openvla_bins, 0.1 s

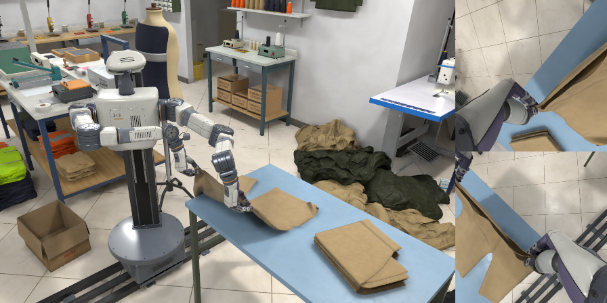R -133 87 1641, 69 39 61, -27 92 -28, 0, tips 16 41 126, 23 54 127, 4 49 125, -13 47 122, -28 49 110. L 75 205 1410, 75 43 50, 49 -87 1, 0, tips 16 -42 124, 22 -53 126, 6 -51 128, -13 -47 122, -28 -49 109. Base. Camera 1725, 0 -89 -46

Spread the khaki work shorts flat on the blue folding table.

125 132 127 128 128 128 0 128 128 128 128 128 128 128 128 128 128 128 128 128 128 128 125 132 128 128 128 128 0 128 128 128 128 128 128 128 128 128 128 128 128 128 128 128 128 128 128
